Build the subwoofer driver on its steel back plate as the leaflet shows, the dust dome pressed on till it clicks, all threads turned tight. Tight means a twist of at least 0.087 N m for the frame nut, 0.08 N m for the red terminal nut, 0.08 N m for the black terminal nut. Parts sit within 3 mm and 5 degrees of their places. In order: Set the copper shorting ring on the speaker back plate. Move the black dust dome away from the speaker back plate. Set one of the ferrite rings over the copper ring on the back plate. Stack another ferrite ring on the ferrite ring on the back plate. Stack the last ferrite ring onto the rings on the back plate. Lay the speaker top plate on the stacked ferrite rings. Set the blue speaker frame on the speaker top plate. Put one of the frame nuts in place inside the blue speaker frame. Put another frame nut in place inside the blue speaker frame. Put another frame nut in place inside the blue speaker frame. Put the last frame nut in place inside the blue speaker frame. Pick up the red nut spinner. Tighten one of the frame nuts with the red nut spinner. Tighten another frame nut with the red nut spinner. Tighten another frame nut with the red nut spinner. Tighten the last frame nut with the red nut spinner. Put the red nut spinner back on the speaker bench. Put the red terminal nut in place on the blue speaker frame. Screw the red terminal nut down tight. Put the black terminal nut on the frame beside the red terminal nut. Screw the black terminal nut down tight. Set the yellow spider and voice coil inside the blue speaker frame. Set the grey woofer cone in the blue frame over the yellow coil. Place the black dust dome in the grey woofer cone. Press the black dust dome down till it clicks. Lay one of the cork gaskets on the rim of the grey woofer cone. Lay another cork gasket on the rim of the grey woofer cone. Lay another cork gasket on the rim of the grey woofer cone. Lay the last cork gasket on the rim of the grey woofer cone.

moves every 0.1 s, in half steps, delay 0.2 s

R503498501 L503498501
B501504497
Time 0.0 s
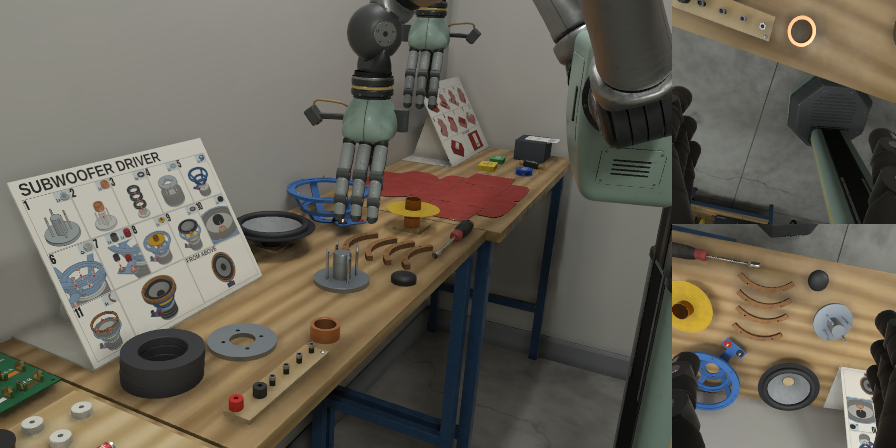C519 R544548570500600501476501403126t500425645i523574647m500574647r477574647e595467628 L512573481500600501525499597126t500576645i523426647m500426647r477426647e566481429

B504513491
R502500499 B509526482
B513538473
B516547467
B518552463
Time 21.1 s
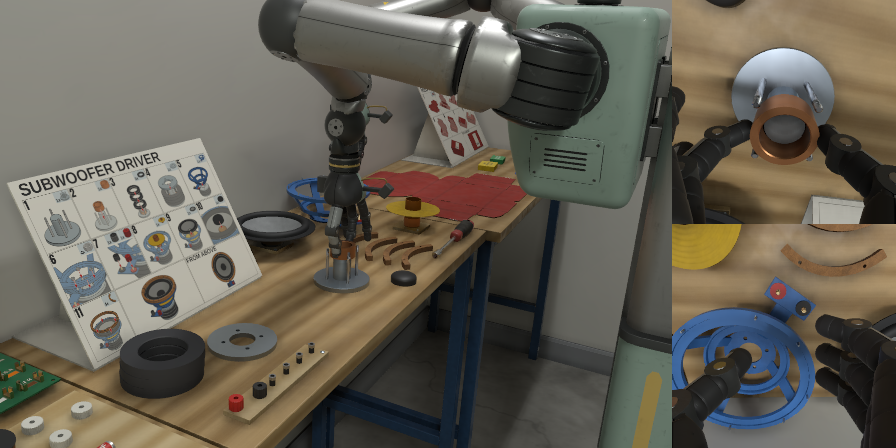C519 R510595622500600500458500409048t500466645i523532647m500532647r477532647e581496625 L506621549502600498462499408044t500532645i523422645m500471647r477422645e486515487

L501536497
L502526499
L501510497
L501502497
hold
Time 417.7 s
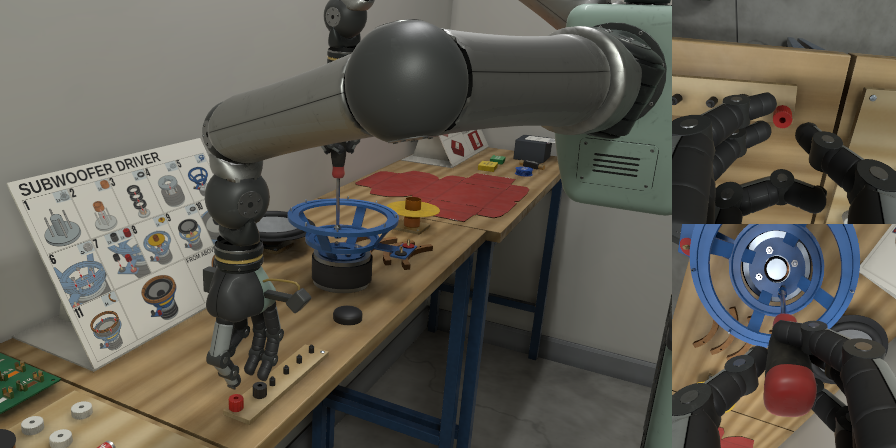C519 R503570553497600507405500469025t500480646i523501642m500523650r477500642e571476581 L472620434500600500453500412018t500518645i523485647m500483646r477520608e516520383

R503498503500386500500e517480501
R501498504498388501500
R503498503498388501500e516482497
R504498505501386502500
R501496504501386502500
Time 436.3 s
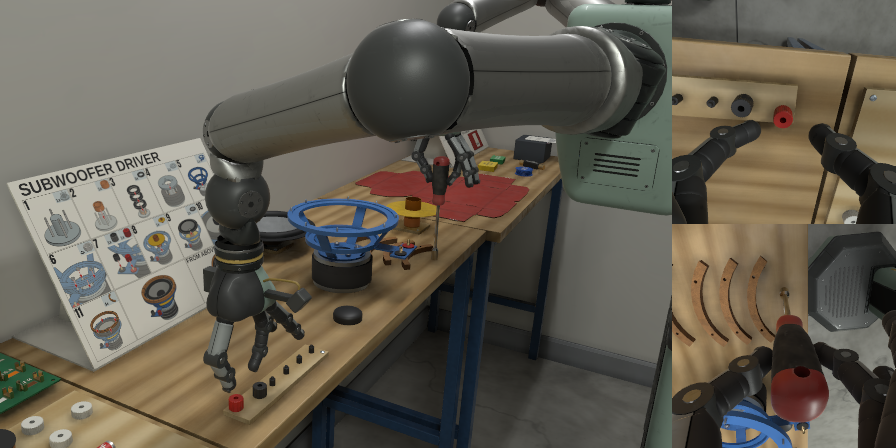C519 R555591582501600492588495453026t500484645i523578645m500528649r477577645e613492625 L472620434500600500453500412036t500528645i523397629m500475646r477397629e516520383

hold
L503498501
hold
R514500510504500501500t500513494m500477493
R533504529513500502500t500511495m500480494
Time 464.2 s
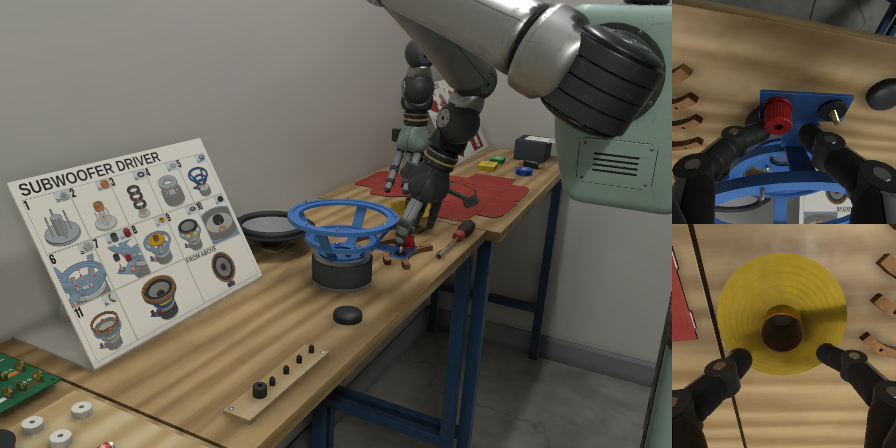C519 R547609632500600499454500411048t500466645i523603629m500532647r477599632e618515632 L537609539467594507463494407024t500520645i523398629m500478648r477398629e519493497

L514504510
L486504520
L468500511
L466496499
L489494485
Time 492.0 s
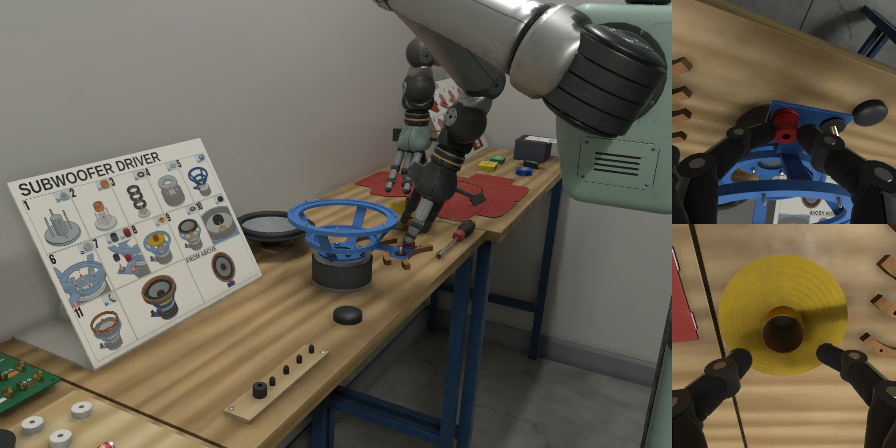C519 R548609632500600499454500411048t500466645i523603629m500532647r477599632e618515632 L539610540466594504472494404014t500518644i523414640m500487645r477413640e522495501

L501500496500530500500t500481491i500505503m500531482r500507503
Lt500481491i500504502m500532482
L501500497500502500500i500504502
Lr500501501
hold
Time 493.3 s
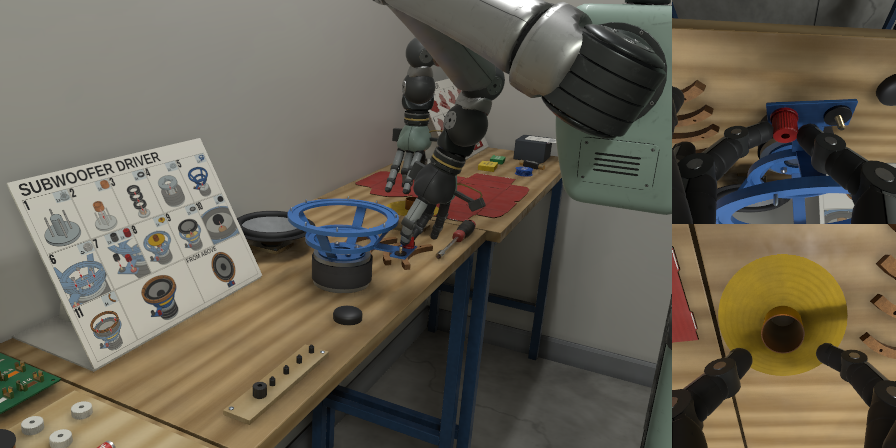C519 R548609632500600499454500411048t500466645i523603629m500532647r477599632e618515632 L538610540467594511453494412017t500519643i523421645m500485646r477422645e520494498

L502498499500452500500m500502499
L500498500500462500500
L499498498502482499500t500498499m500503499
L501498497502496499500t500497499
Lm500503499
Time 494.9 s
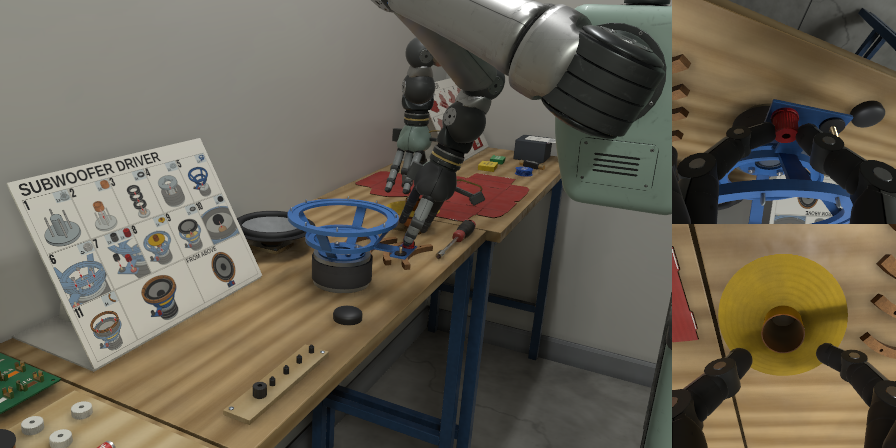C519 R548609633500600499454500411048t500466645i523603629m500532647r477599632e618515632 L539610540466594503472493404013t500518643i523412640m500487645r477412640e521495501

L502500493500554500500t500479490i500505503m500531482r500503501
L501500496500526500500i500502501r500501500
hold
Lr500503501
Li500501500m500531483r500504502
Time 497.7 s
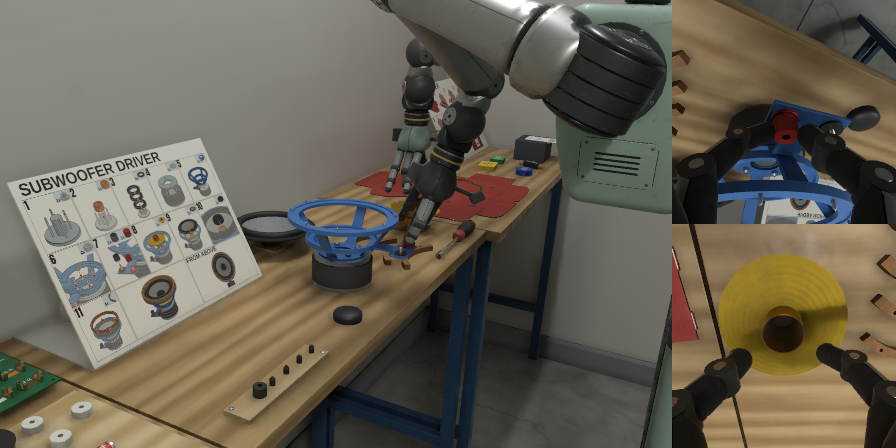C519 R548609633500600499454500411048t500466645i523603629m500532647r477599632e618514632 L539610540467594498488494401015t500519644i523409638m500486645r477409637e522496502

L500498494501562502500i500506503r500507504e485482475
L500498494501570502500i500506503r500507504
L502500493500554500500i500505503r500506503
L501500496500526500500t500490496i500504502m500518492
L501500497500508500500t500488495m500521490
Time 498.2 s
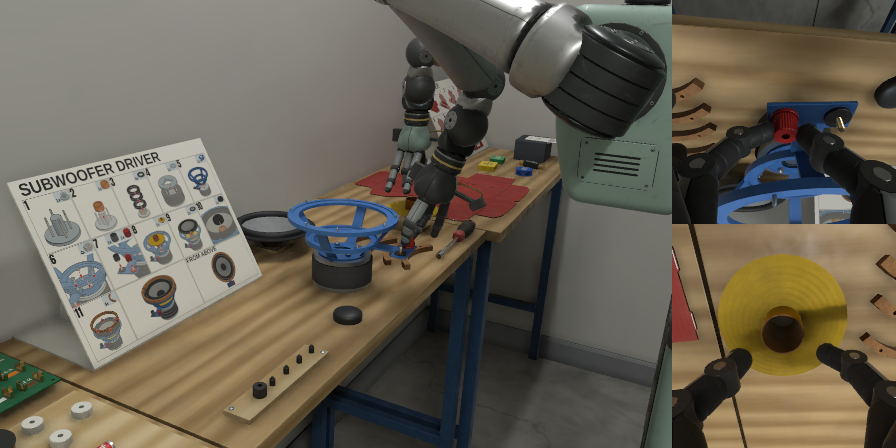C519 R548609632500600499454500411048t500466645i523603629m500532647r477599632e618515632 L539610540468594514445494417014t500518644i523419643m500486646r477419644e518493496

Lt500486495i500502501m500524488
L501498497t500485494m500527486
Lt500483492m500529484
Lt500482492
Lt500491496m500516493
Lt500501500m500500501
Lm500499500
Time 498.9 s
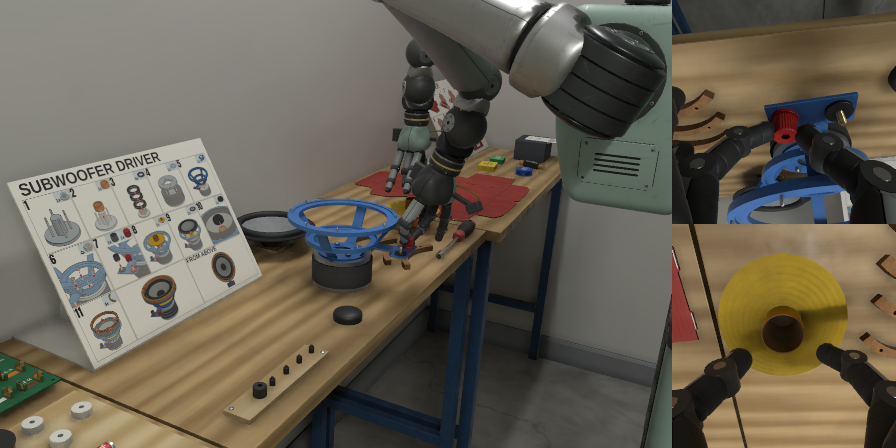C519 R548609632500600499454500411048t500466645i523603629m500532647r477599632e618515632 L539610540469594517439494421017t500519644i523422645m500485647r477421645e518493495

hold
L501500497500484500500
L500498500500456500500e519506525
L501498502499436498500
L503498503500432500500m500502499
L503498501500446500500
L501498497500474500500
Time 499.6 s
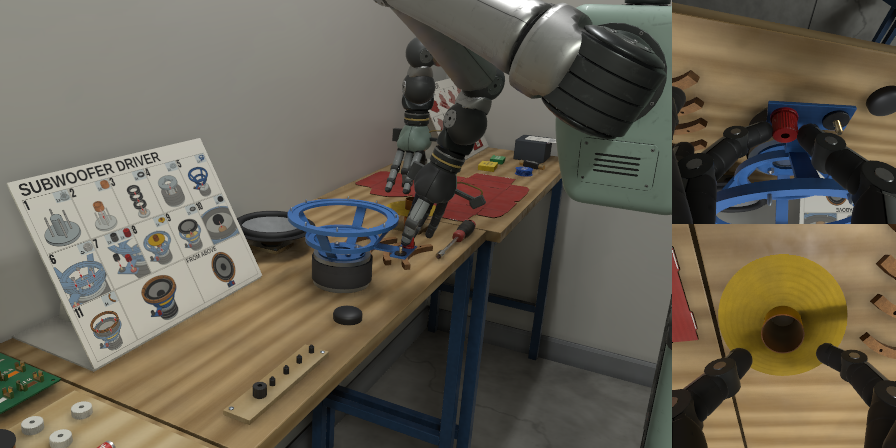C519 R548609633500600499454500411048t500466645i523603629m500532647r477599632e618515632 L538610540466594502477494403018t500520644i523422645m500484646r477421645e522495501

hold
L503498497500500500500
Lt500498500m500502500
L501500497
Lt500497499
hold
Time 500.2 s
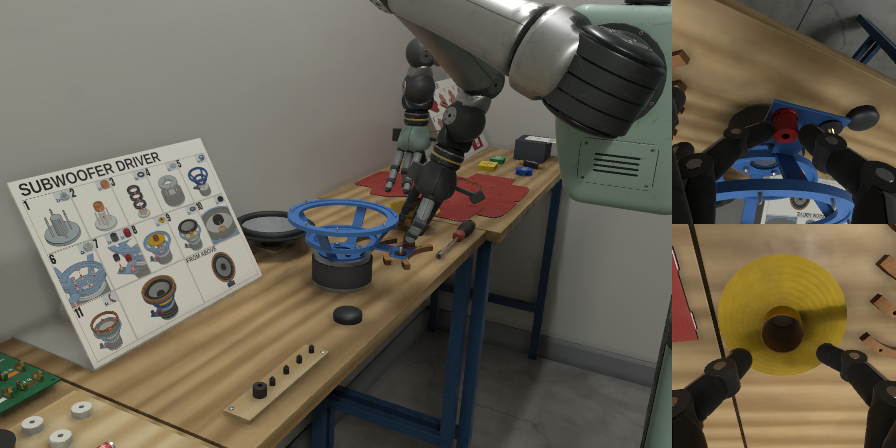C519 R548609632500600499454500411048t500466645i523603629m500532647r477599632e618515632 L539610540467594498488494401018t500520644i523422645m500485646r477421645e522497502

Lt500497500i500476484m500505499r500476485
Lt500492498i500480488m500514495r500481489
L499498496t500490497i500492495m500518493r500493496
Li500505504m500516493r500505503
Lt500490497i500507504r500507505
Lt500491497i500507504m500514494r500507504
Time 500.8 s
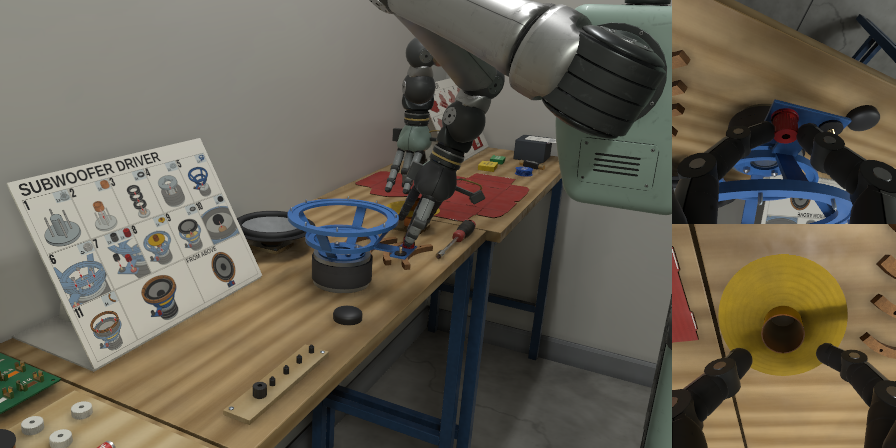C519 R548609633500600499454500411048t500466645i523603629m500532647r477599632e618515632 L539610540467594498488494401015t500519644i523408637m500486646r477408637e522496502

Lt500490497i500507504m500515494r500507504
Lt500489496i500506503m500518492
Lt500487495i500505503m500520491r500506503
L499500498501502502500t500485494i500505503m500524489r500506503
L499500496501518502500t500484493i500504502m500525487
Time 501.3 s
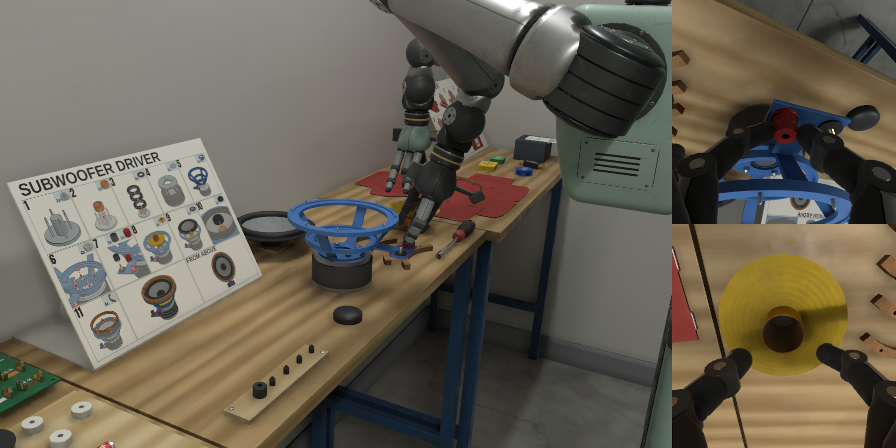C519 R548609632500600499454500411048t500466645i523603629m500532647r477599632e618515632 L539610540467594498488494401015t500518644i523417642m500486646r477417642e522496502

L500498494500536500500t500483493i500504502m500526487r500504502e496486489
L498500494500542500500m500525488
L499500496500540500500t500484494
L501498496500526500500
Lt500486494m500524488
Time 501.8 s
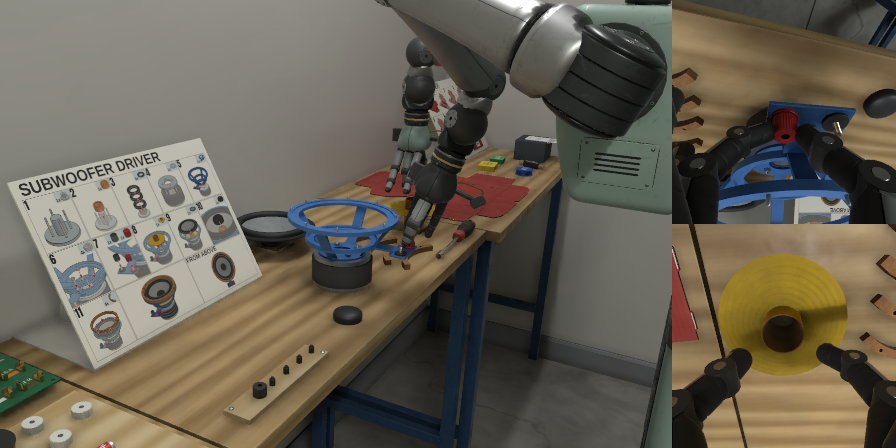C519 R548609632500600499454500411048t500466645i523603629m500532647r477599632e618515632 L538610540467594508461494408013t500517644i523422645m500486646r477422645e520494499

Lm500523489
hold
Lt500488495m500522490
hold
Lt500491497m500517493
Lt500497499m500506498
Lt500501500m500499500
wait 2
Lt500501500m500500499
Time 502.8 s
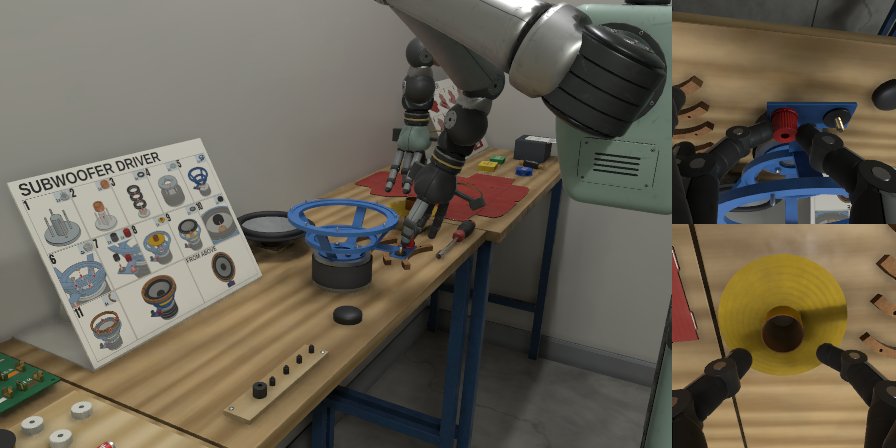C519 R548609632500600499454500411048t500466645i523603629m500532647r477599632e618515632 L539610540467594509457494410017t500519644i523422645m500484647r477422645e520494498

L501500497500498500500
L501500497500482500500
L500498500500466500500
L500498500500458500500t500499499m500501500
L502498499500460500500
L502498499500476500500
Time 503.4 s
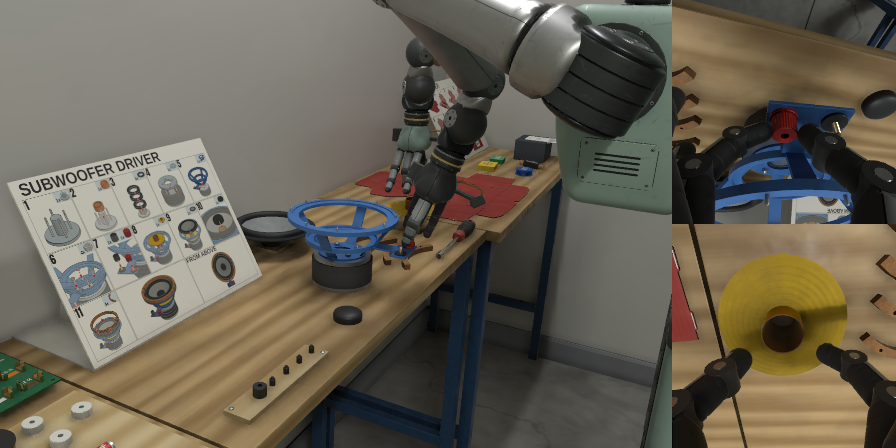C519 R548609632500600499454500411048t500466645i523603629m500532647r477599632e618515632 L538610540466594502477494403019t500520644i523422645m500484646r477422645e521496501

Lt500498500
L501498496502498499500
hold
L501500497t500497500m500501500
hold
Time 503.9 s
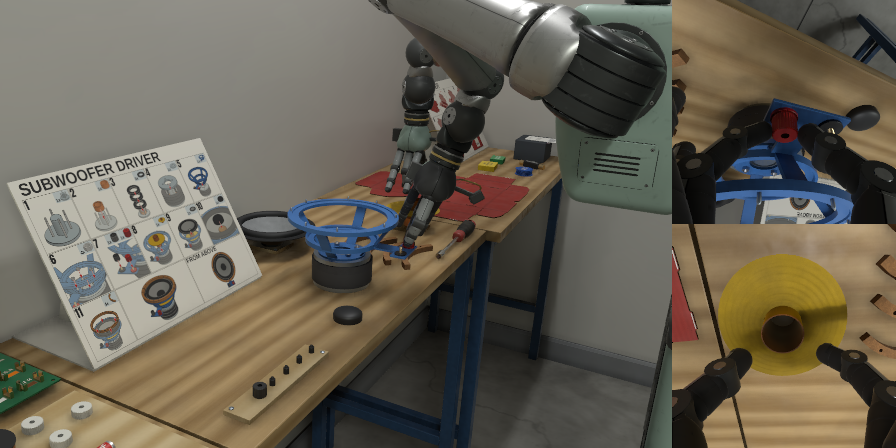C519 R548609632500600499454500411048t500466645i523603629m500532647r477599632e618515632 L538610540467594498489494401018t500519644i523422645m500483646r477422645e522497501

hold
Rt500498501i500498502m500502501r500503498 Lt500498499m500502500
Rt500488504i500492507m500512503r500496503
Rt500477504i500482513m500527503r500485510
Rt500467501i500475515m500531500r500477514 Lt500497499
Rt500470498i500478512m500529497r500480511
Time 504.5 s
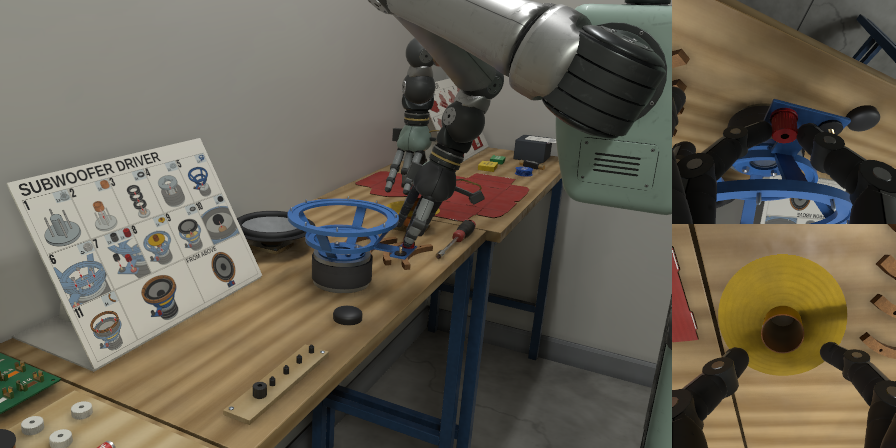C519 R548609632500600499454500411070t500457648i523596635m500544650r477595635e618515632 L538610540467594498488494401018t500519644i523422645m500484646r477422645e522497502

Rr500487506
Rt500487496m500510497
Rt500492497m500504499r500497501 Lm500502499
Rt500495498
Rt500501499i500496500m500497500r500496500 L501486497t500500498m500499499e506484498
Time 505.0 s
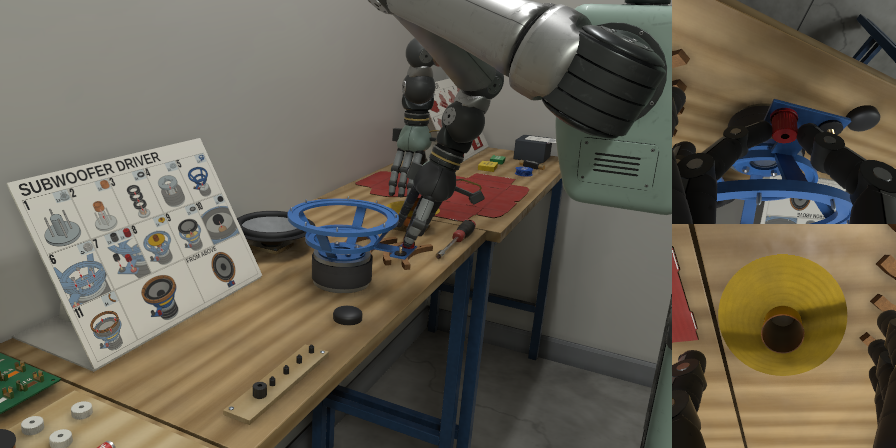C519 R548609632500600499454500411126t500427646i523574647m500573647r477575646e618515632 L538610540467594498488494401017t500519644i523422645m500484646r477422645e522497502

Rt500506500i500493500m500492500r500493500 L501464497t500505499i500491495m500493500r500491495e513464494
Rt500510500i500490500m500490500r500490500 L501446497t500509500i500486492m500490500r500486492e521444487
Rt500511500i500490500m500490500r500490500 L501440496t500508501i500486492r500483490e519444481
Rt500509500i500490500m500490500r500489500 L495446485498502501500t500505501i500488492r500487491
Rt500507500i500489500m500489500r500489500 L480456467497504499500t500503501i500490493m500498500r500489492
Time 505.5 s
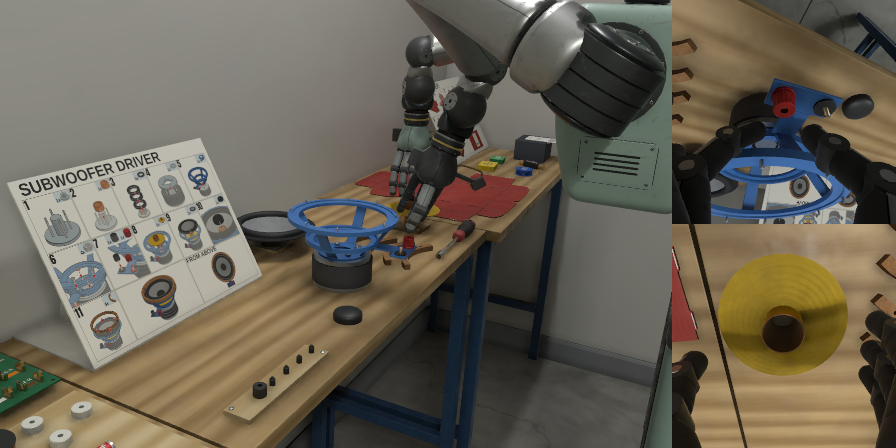C519 R548609632500600499454500411111t500434645i523564647m500563647r477564647e618515632 L538600540467594498488494401032t500525644i523411639m500476646r477410639e525486499

Rt500506500i500490500m500489500r500489500 L466468442496508495500i500492494r500492494
Rt500506499i500489499m500489499r500489500 L449480418496514493500r500494495
Rt500507499i500489500m500489500r500489500 L442490403495518491500i500496497e445484394
Rt500508499i500489500m500489500r500488500 L441494400492520490500i500497497e448488384
Rt500508500i500489500m500489500r500489500 L441498402492522490500e448506378
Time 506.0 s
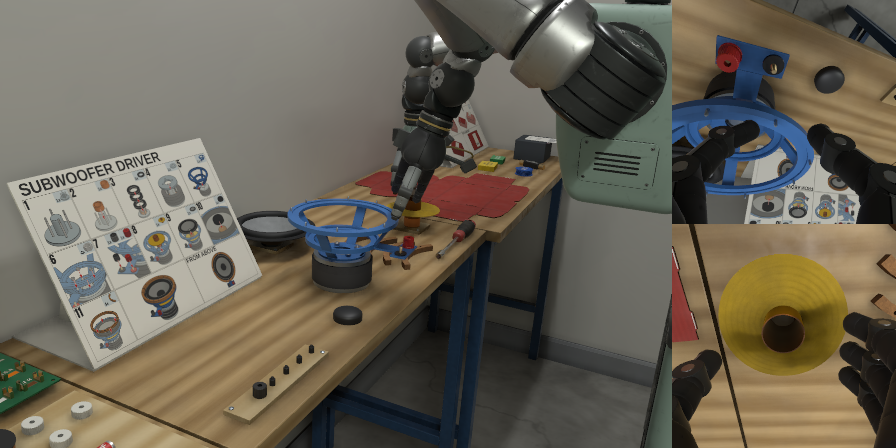C519 R547609632500600499454500411085t500444645i523548647m500547647r477547647e617515632 L528592524471596499477492403036t500527645i523400631m500474646r477399631e514479477

Rt500509500i500495500m500495500r500495500 L441504402492526490500r500498498e448522365
Rt500510500i500495500m500495500r500495500 L441508402494526489500i500499500e462526363
Rt500510500i500497500 L441510400494528487500i500500501e478526360
Rt500501500i500499500m500499500r500499500 L441512400494530487500i500500501r500498498e491530360
Rt500501500i500497500m500497500r500497500 L441514402494528487500
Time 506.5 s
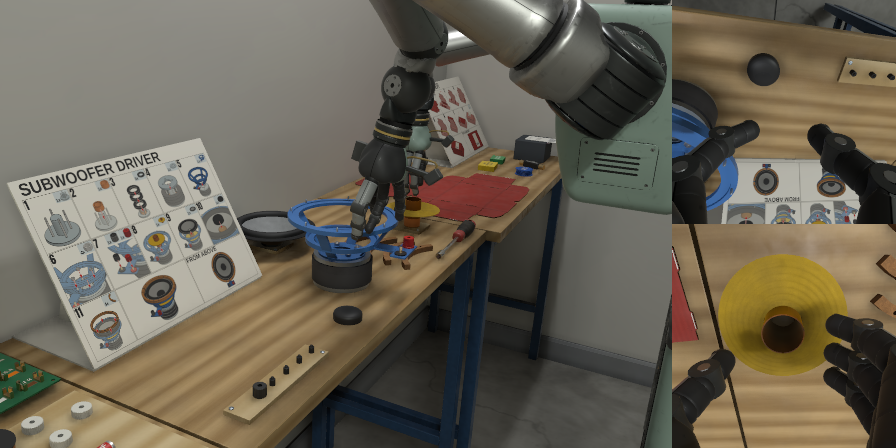C519 R548609633500600499454500411064t500456645i523538647m500537647r477537647e618514632 L511594497481598499454490412036t500527645i523397629m500474646r477402633e503483440

Rt500501500i500499500m500499500r500499500 L440518402496528489500r500495496
Rt500505500 L440520404496530489500i500499499
L443522405496528489500e519572392
Rt500505500 L443526405496528489500e524568401
Rt500502500i500498500m500499500r500499500 L443532405499526490500r500498498
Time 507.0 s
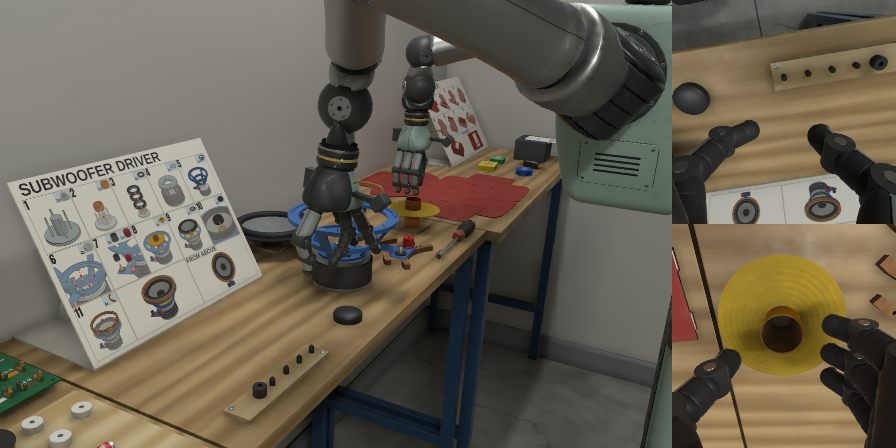C519 R548609632500600499454500411059t500459645i523536647m500536647r477536647e618515632 L494599471491600500431494428036t500527645i523399630m500474646r477399631e506497404

Rt500502500i500499500m500501500r500501500 L445536411499524492500e526554439
Ri500500499 L451544417500520494500e519552458
Ri500501500 L457556430498518494500r500497498e510544473
L468560450499514496500e501542489
L486556477r500498498e494534500
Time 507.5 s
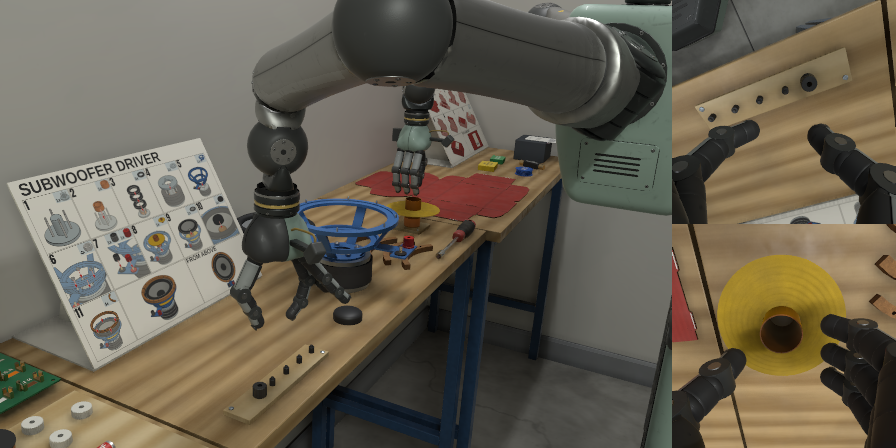C519 R548609632500600500454500411057t500462645i523536646m500536647r477536647e618515632 L479611447500600500417500444036t500527645i523399630m500474646r477399631e513512388

L498536494e493524504
L503514501
L503500501
hold
hold
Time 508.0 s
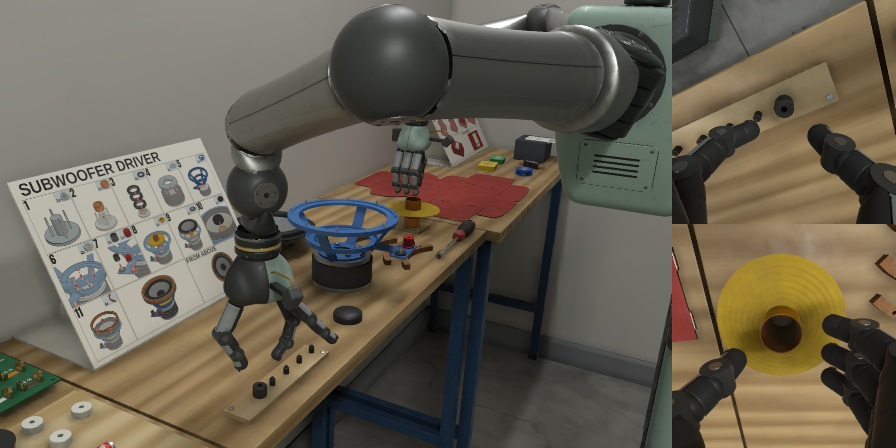C519 R547609632500600500454500411057t500462645i523537647m500536647r477536647e618515632 L477620444500600500416500446036t500527645i523399630m500474646r477397629e512518387

hold
hold
R503500501 L503498501
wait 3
L502518499502502499500
L501536497e493520504
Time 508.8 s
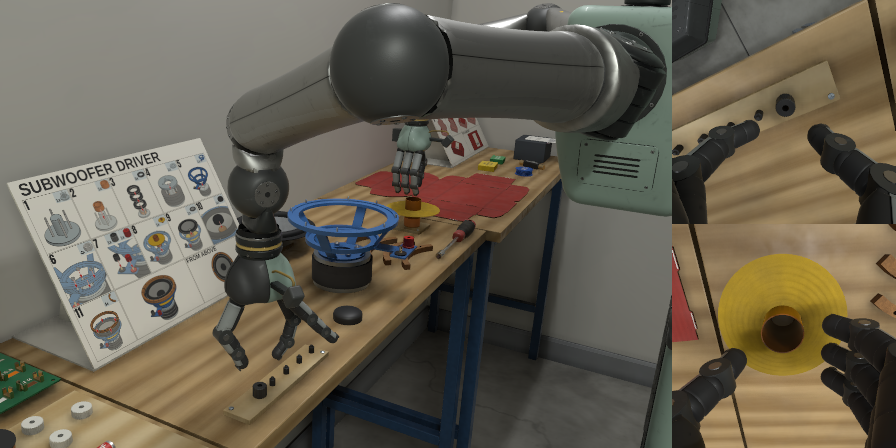C519 R548609632500600500454500411057t500462645i523537647m500536647r477536647e618515632 L477620444500600500416500446036t500527645i523399630m500474646r477397629e512518387

L501540497e492524507
L501536497e491522511
L502530499e494520506
L503522501e495518504
Le496510508
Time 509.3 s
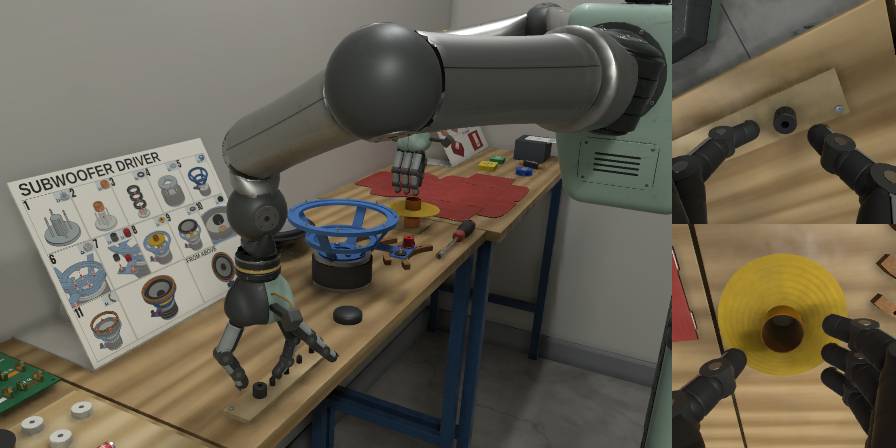C519 R547609632500600500454500411057t500462645i523537647m500536647r477536647e618515632 L477629444501600500415501447036t500527645i523399630m500474646r477397629e511523388

L502502499
L502498499
hold
Lt500499500m500501500
Lt500496500m500504500
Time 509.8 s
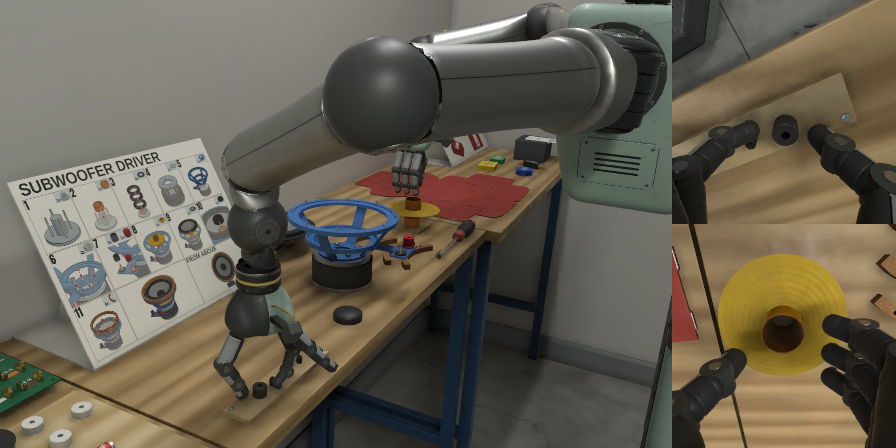C519 R548609632500600500454500411057t500462645i523537647m500536647r477536647e618515632 L477632444500600500415500447036t500527645i523399630m500474646r477397629e511524388

hold
Lt500496500m500504500
Lt500496500m500504500
Lt500496500m500504500
Lt500496500m500504500
Lt500496500m500504500
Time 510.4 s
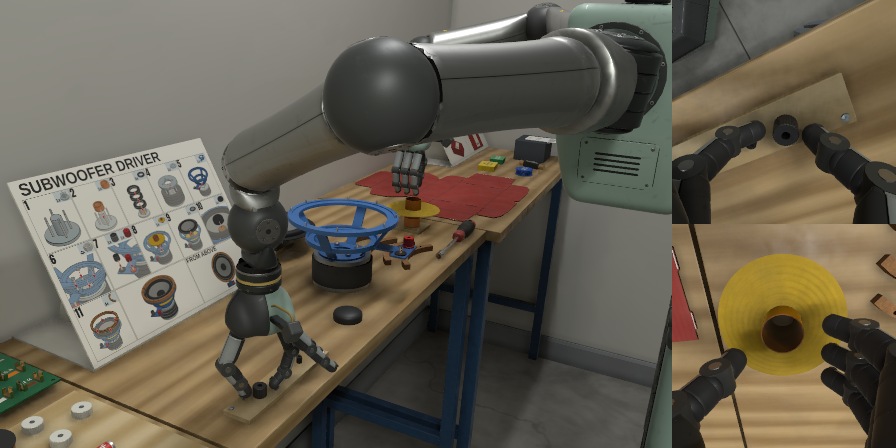C519 R548609632500600500454500411057t500462645i523537647m500536647r477536647e618515632 L477632444500600500415500447025t500522644i523399630m500480646r477397629e511524388

Lt500496500m500504500
Lt500496500m500504500
Lt500496500m500504500
Lt500499500i500499499m500504499r500501501
Lt500496498i500501501m500509496r500505504
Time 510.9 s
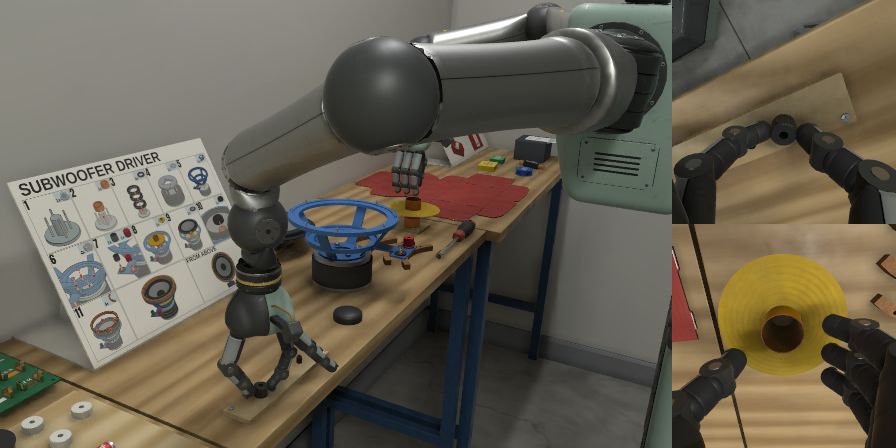C519 R548609632500600500454500411057t500462645i523537647m500536647r477536647e618515632 L477632444500600500415500447017t500518645i523399630m500483647r477397629e511524388

Lt500493497i500505504m500513495r500506505
Li500508506m500512495r500506505
Lt500492497i500507506r500506505
Li500507505r500506505
Li500507504r500507505
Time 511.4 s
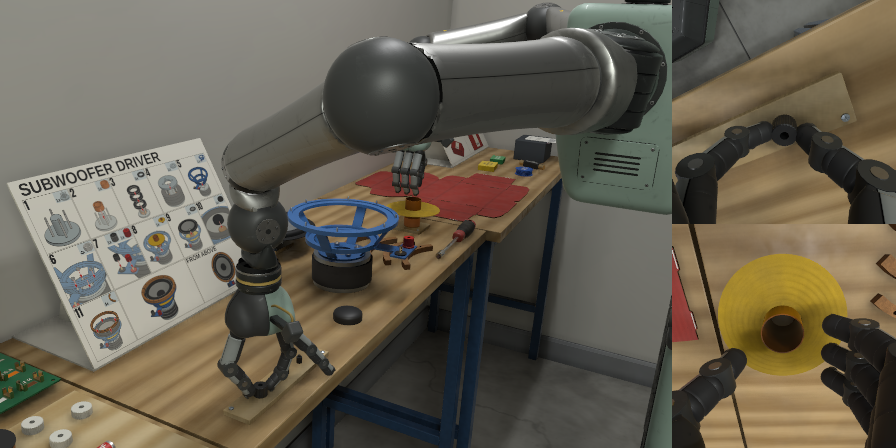C519 R547609632500600500454500411057t500462645i523537647m500536647r477536647e618515632 L477632444500600500415500447015t500517644i523406636m500485646r477404634e511524388

Li500507504r500507504
L502494499i500507504r500506504
L503474501i500507504r500506504
L506450506500498500500i500507504r500507504
L519430525500492500500r500504502
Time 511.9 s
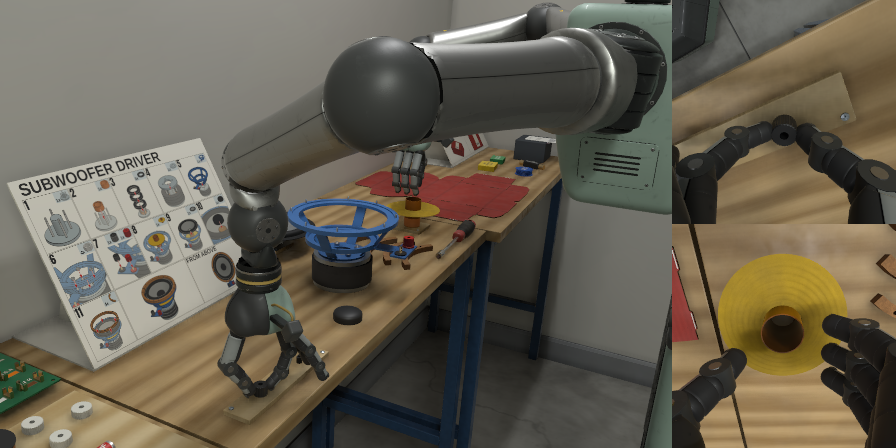C519 R547609632500600500454500411057t500462645i523537647m500536647r477536647e618515632 L477629444500600501415500447015t500517644i523416642m500485646r477413641e511524388

R504498501 L533424548500488500500
L546430569498486501500r500502501
L555440581498482501500e467460551
L557446588500480500500e464448561
L557454586501478497500e465442573
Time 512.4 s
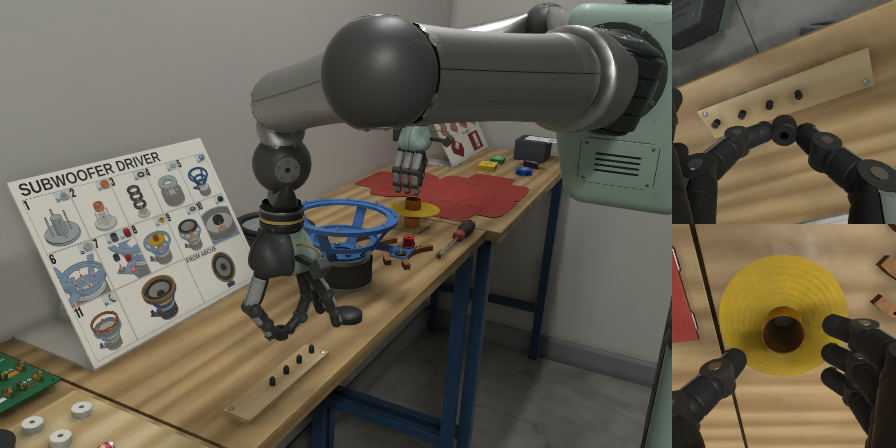C519 R548609633500600500454500411057t500462645i523537647m500536647r477536647e618515632 L486611459500600501422500437015t500517644i523420645m500485646r477418644e508517393

L560460590501476497500e466446579
L562464589500476500500e467454585
L563468593500476500500e471452596
L562472595502474499500e478454604
L561476593502476499500e483470605
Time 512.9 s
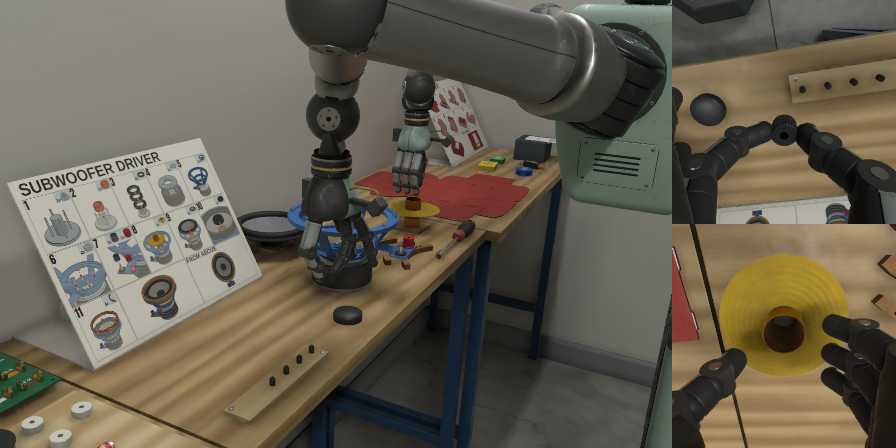C519 R548609633500600500454500411057t500462645i523537647m500536647r477536647e618515632 L503600484500600501437501422015t500517644i523420645m500485646r477419644e500502415

L561478593502476499500e487478606
L564484595502476499500e493482610
L564488595502478499500
L564494595502480499500
L564502595502482499500
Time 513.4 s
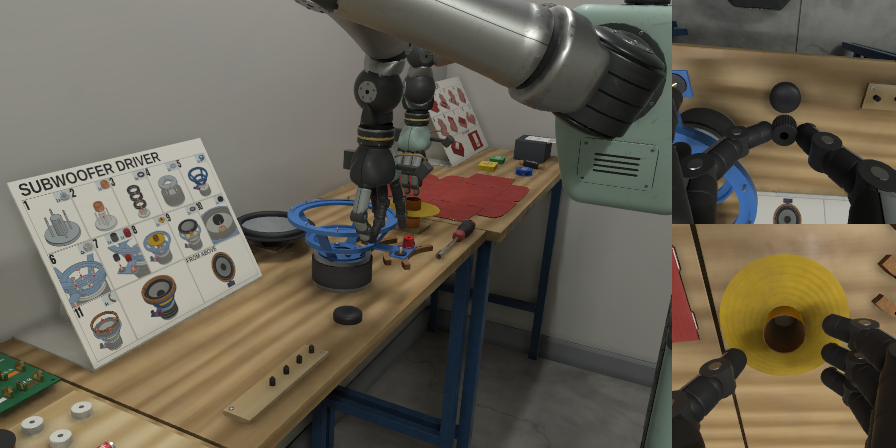C519 R548609633500600500454500411057t500462645i523537647m500536647r477536647e618515632 L520595511501600501456502410015t500517644i523420645m500485646r477419644e497495445

L552518580502486499500
L543532564502490499500e513522582
L524542534502494499500e507526552
L509542508
L501526496
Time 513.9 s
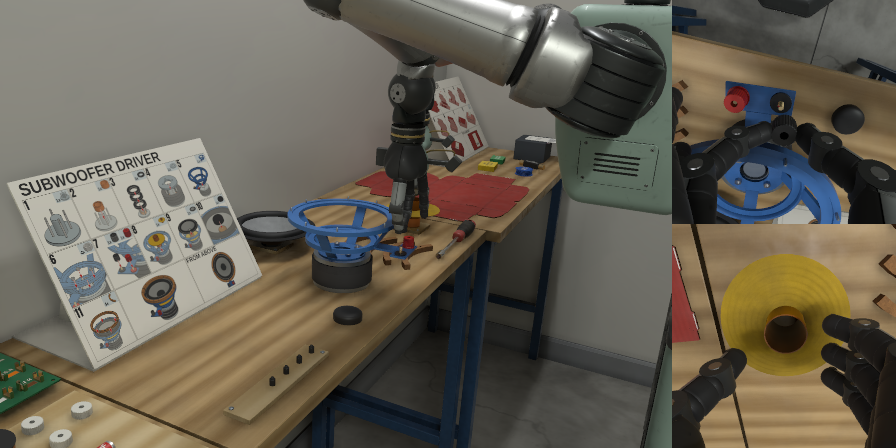C519 R548609633500600499454500411057t500462645i523537647m500536647r477536647e618515632 L533602531501600501467502406015t500517644i523420645m500485646r477419644e500500470

hold
R501498497
hold
hold
L499500496503498501500
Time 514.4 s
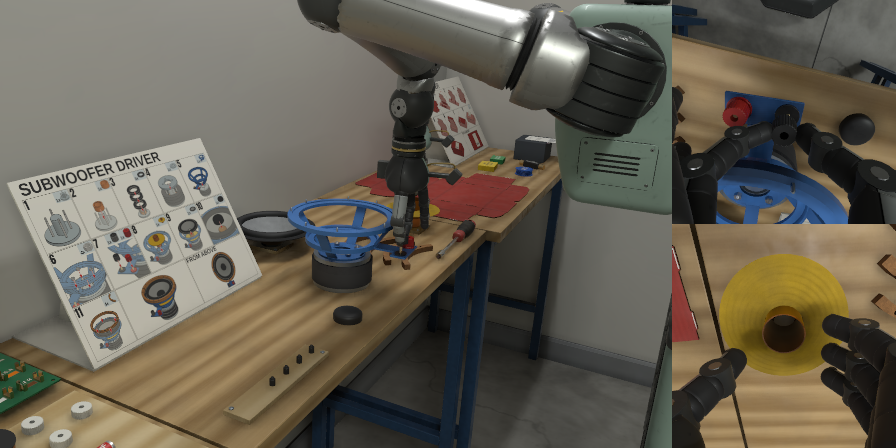C519 R548609633500600499454500411057t500462645i523537647m500536647r477536647e618515632 L533605531502600502467502406015t500517644i523420645m500485646r477419644e500502471

L497502492505498503500
hold
hold
hold
hold
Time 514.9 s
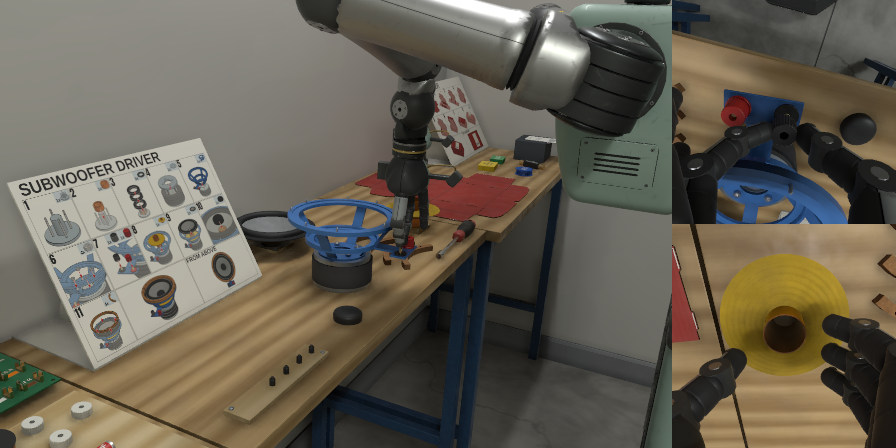C519 R548609633500600499454500411057t500462645i523537647m500536647r477536647e618515632 L533606530500600504468504405015t500517644i523420645m500485646r477419644e499503470

Lt500493497m500509497
L499498496
L498500494
Lt500493498m500511496
hold
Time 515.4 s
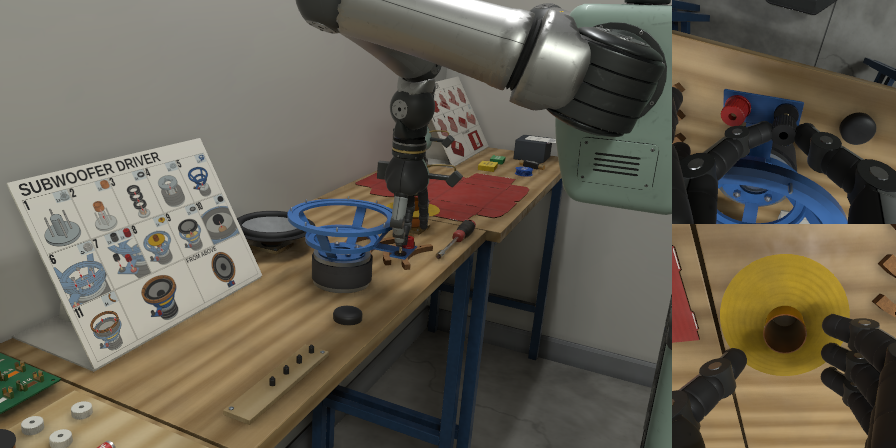C519 R548609633500600499454500411057t500462645i523537647m500536647r477536647e618515632 L533606530500600504468504405011t500515643i523420645m500487646r477419644e499503469

Lt500494498
Lm500509497
L499502498502500499500t500493498
L501508497506500498500
L501514496507500496500
